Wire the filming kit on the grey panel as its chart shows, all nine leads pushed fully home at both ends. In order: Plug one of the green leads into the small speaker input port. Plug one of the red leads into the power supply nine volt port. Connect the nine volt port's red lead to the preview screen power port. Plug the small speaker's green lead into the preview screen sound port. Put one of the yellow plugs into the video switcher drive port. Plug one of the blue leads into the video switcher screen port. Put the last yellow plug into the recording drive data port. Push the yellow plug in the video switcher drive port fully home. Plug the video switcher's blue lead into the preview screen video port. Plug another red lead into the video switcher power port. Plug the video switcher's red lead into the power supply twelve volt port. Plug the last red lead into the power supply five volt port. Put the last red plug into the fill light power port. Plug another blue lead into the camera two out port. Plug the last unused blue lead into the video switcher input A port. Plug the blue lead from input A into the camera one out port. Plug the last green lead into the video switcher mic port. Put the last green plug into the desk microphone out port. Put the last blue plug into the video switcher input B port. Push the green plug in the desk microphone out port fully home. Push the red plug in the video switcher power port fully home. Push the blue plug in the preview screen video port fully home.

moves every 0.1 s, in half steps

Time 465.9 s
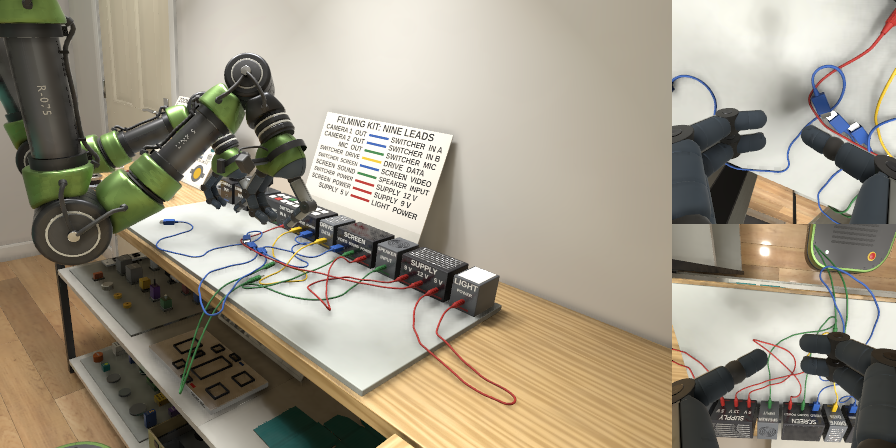C519 R480568441500600500419500558028t500477630i512522631m488522631e405565419 L442591525496600506593506464030t500524629i512477630m488477630e350561504

L545520478492454494500
L539516481494462492500
L533512483496470492500
L524508487496478494500
L518506491498484496500
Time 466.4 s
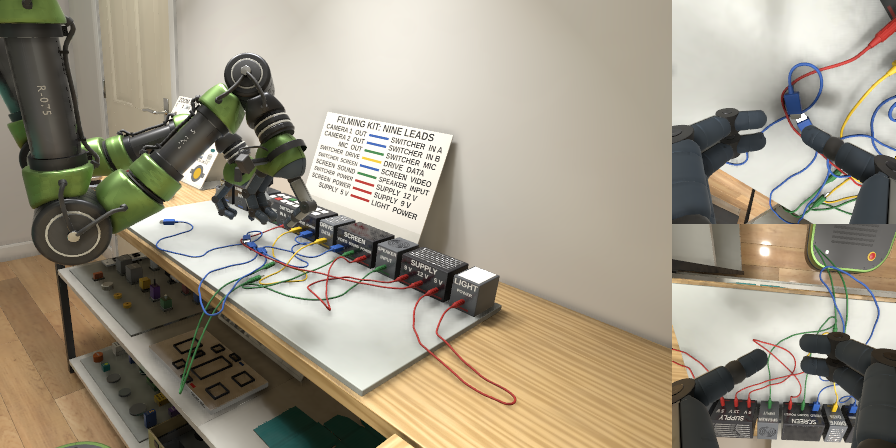C519 R480568441500600500419500558028t500477630i512522631m488522631e405565419 L450594521499600500599501489030t500524629i512477630m488477630e352561503

hold
hold
L500500498500498498500
hold
hold
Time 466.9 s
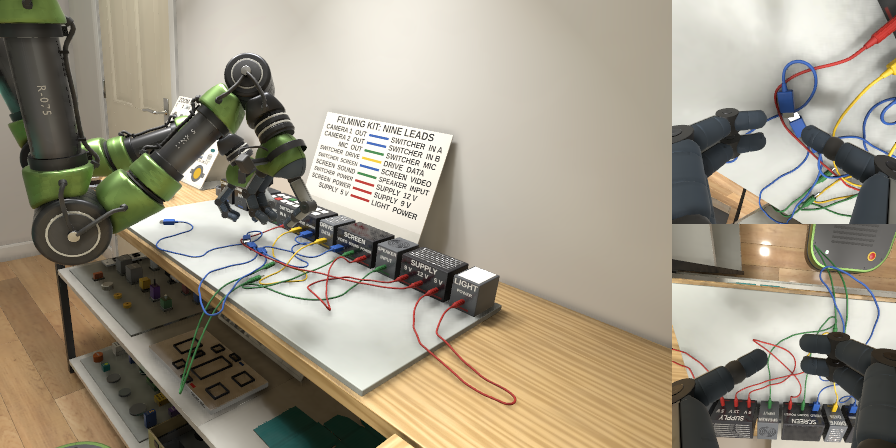C519 R480568441500600500419500558028t500477630i512522631m488522631e405565419 L452595520500600500600500493030t500524629i512477630m488477630e353561503

hold
hold
hold
R498498502
R496498502
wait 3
L498506504500496500500
